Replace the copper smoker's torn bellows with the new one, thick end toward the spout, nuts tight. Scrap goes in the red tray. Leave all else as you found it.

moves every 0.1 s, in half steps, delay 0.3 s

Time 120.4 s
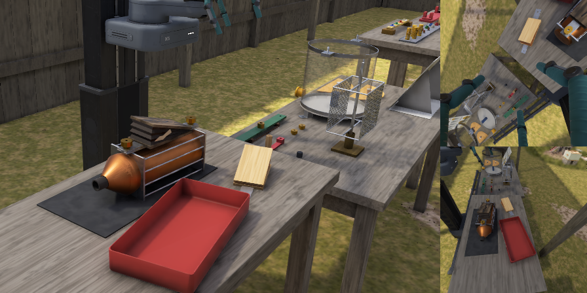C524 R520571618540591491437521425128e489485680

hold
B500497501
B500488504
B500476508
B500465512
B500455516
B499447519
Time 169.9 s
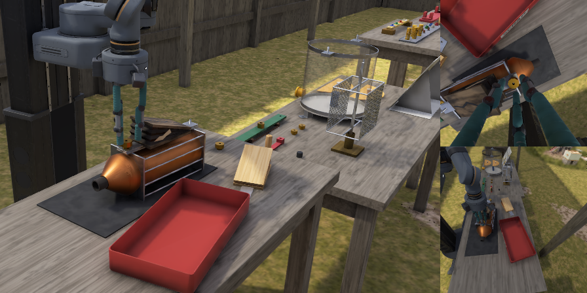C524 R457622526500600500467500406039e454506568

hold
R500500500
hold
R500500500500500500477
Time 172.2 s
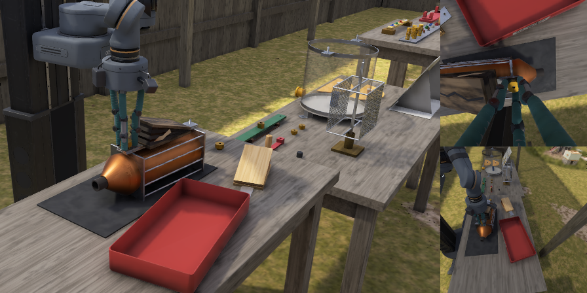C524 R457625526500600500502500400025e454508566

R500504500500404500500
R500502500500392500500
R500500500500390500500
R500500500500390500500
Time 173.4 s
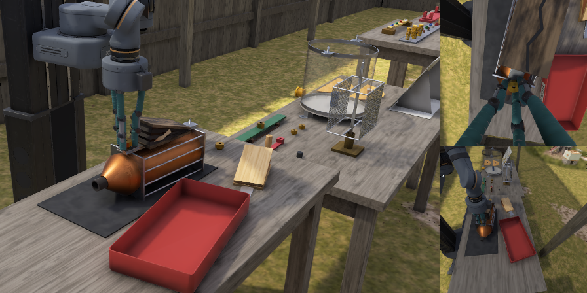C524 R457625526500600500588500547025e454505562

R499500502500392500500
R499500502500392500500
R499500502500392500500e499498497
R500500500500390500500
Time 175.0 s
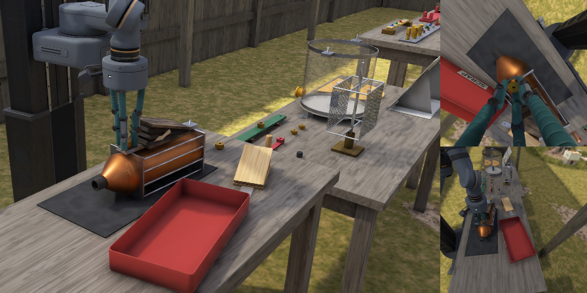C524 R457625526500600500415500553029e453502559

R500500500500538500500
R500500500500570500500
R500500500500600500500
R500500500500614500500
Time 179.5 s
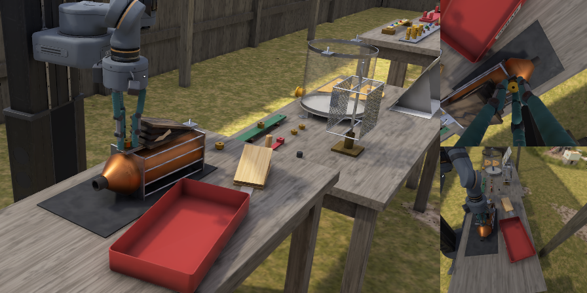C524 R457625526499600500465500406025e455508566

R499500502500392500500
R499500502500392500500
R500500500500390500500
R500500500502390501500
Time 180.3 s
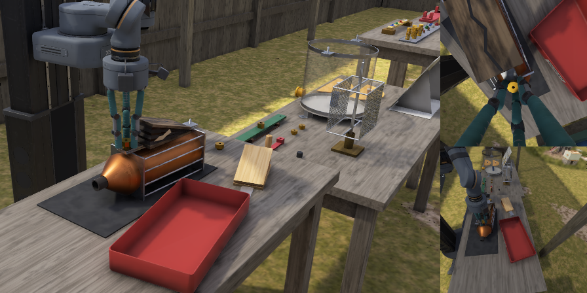C524 R457625526499600500597500475025e455506564

R498500499500390500500
R498500499500392500500
R498500499500392500500
R499500497500392500500
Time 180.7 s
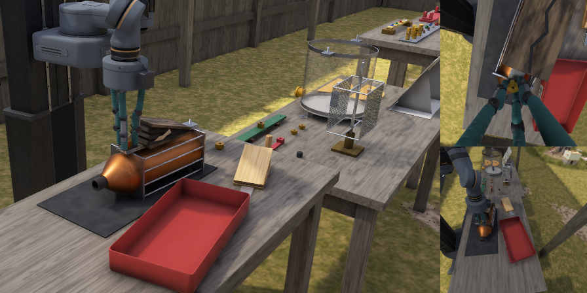C524 R457625526500600500584500555025e454505563

R499500497500390500500
R499500497500390500500
R499500497500390500500
R499500497500392500500
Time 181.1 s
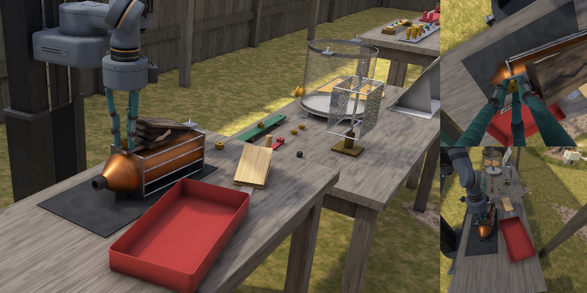C524 R457625526500600500517500599025e454503561

R501500498500396500500e500498500
R501500498500422500500
R500500500500452500500
R500500500500478500500
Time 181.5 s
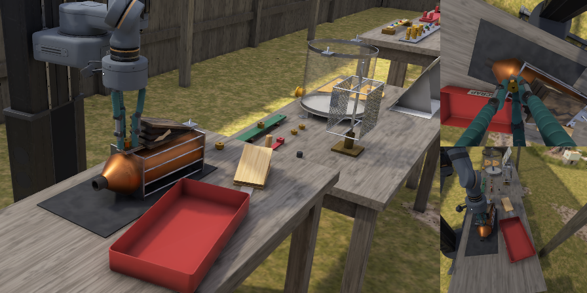C524 R457625526500600500438500578025e453502559

R500500500500494500500
hold
hold
R500500500500500500510
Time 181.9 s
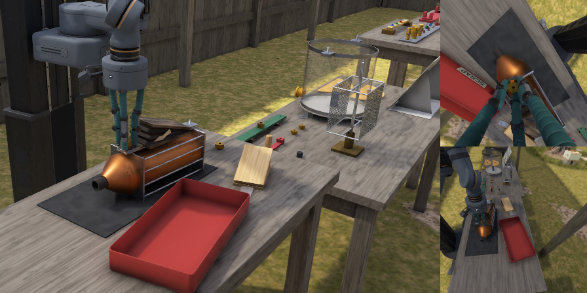C524 R457625526500600500412500547025e453502559

hold
hold
hold
R500500500500512500500
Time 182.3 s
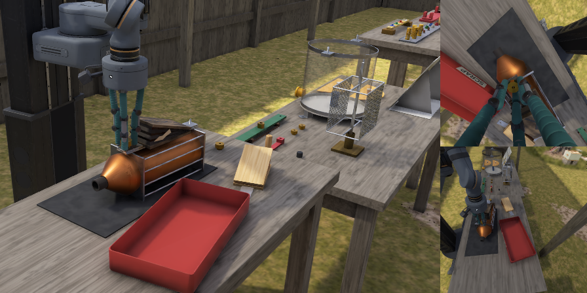C524 R457625526500600500411500546028e453502559

R500500500500534500500
R500500500500562500500
R500500500500592500500
R500500500500610500500
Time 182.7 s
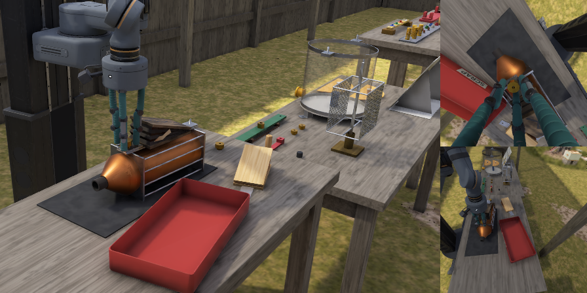C524 R457625526500600500415500553035e453502559

R500500500500616500500
R500500500499616502500
R500500500500616500500
R500500500500616500500
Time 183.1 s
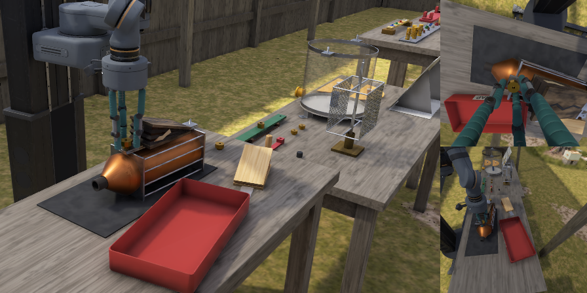C524 R457625526500600500471500596035e453503560

R500500500500616500500
R500500500500616500500
R500500500500616500500
R500500500500616500500
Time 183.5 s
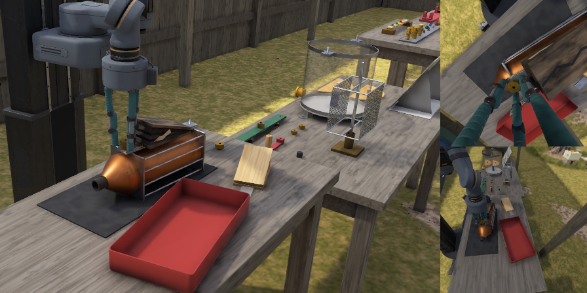C524 R457625526499600500555500583035e454504562

R502500501500616500500
R500500500500616500500
R500500500500616500500e501512516
R500500500500616500500
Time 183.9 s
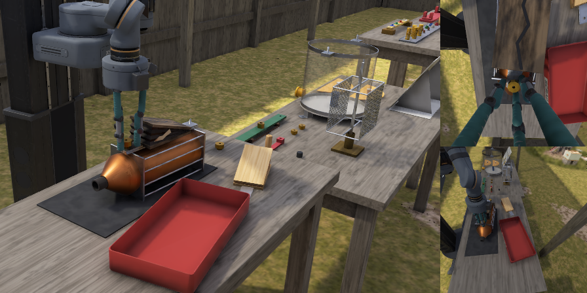C524 R457625526500600500600500509035e454505563

R500500500499616502500
R500500500499616502500
R501500498500616500500
R500500500500616500500
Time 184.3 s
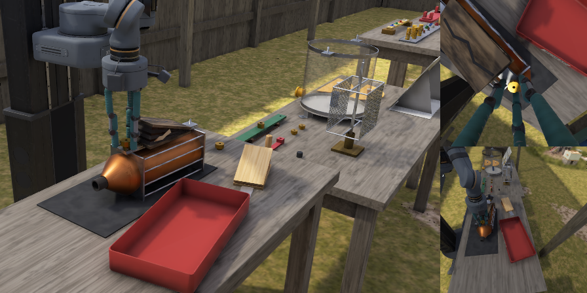C524 R457625526500600500570500428035e454507565

R499500502499616502500
R500500500499616502500
R503500499500616500500
R500500500500602500500
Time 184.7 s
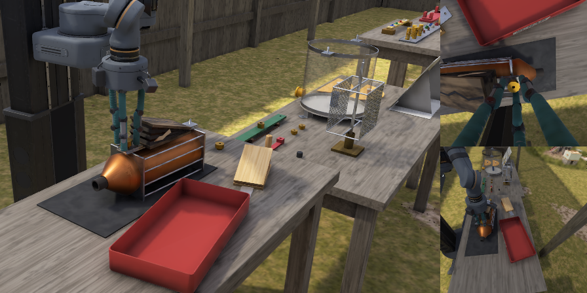C524 R457625526500600500489500401035e454508566

R500500500500576500500
R500500500500546500500
hold
R500500500500504500500
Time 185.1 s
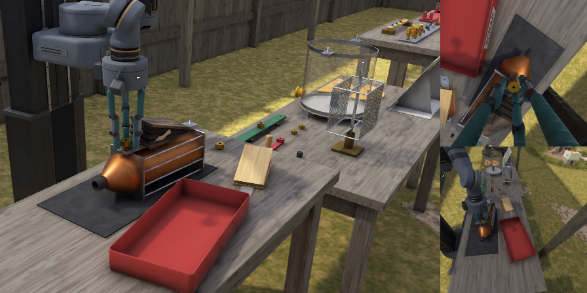C524 R457625526500600500421500439035e455509567

hold
hold
R500500500500498500484
hold
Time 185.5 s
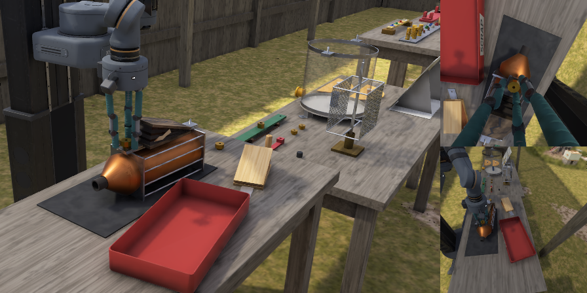C524 R457625526500600500413500452035e454509568

hold
hold
hold
hold
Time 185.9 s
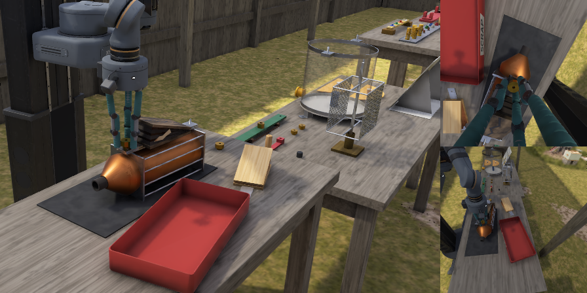C524 R457625526500600500413500451026e454509568

R499500502500492500500
R499500502500478500490
R499500502500450500500
R499500502500418500500
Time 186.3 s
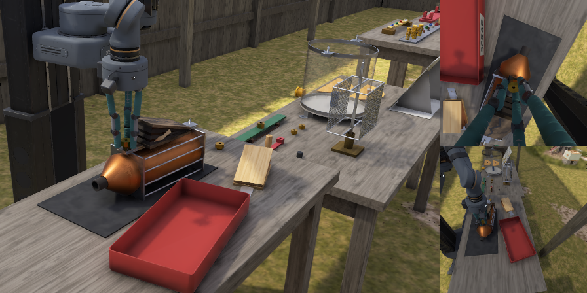C524 R457625526500600500413500450026e454509568

R500500500500398500500
R500500500500392500500
R500500500500392500500
R500500500500392500500
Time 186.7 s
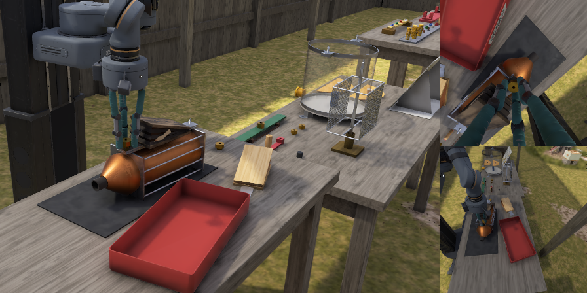C524 R457625526500600500446500416025e454509567

R500500500500390500500
R500500500500390500500
R500500500500390500500
R500500500500392500500
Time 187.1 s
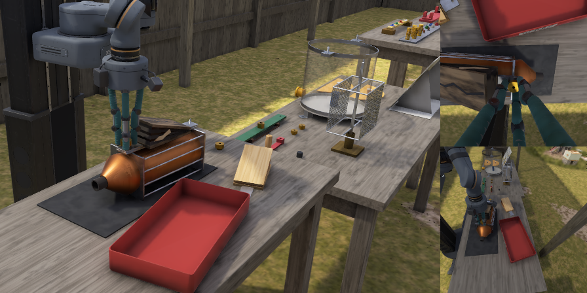C524 R457625526499600500525500403025e455508566

R501500498500392500500
R501500498500392500500
R501500498500390500500e500500496
R500500500500390500500
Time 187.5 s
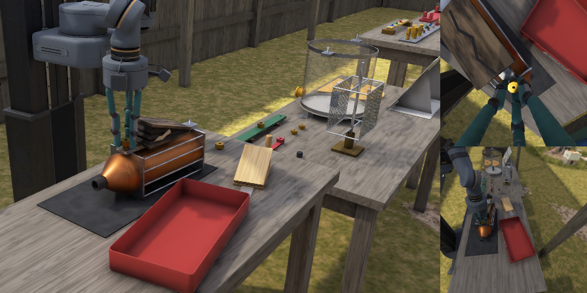C524 R457624526499600500589501454025e454506565

R500500500500392500500
R500500500500392500500
R500500500500390500500
R500500500502392501500
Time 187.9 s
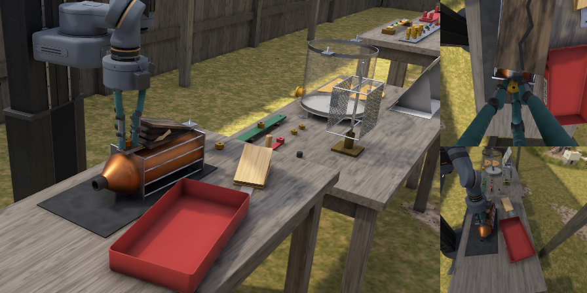C524 R457624526499600500594501535025e454505564

R500500500502392501500
R500500500500392500500
R500500500500392500500
R500500500502390501500
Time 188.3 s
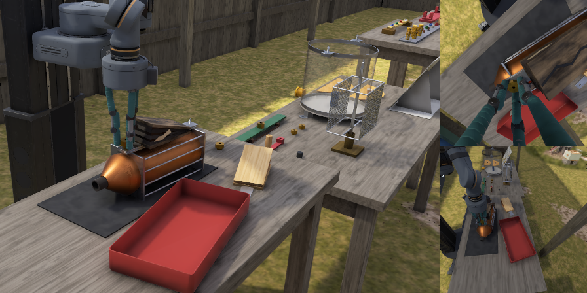C524 R457624526500600500538501593025e454504562

R500500500502390501500
R500500500500390500500
R500500500500408500500e500500500
R499500502500438500500
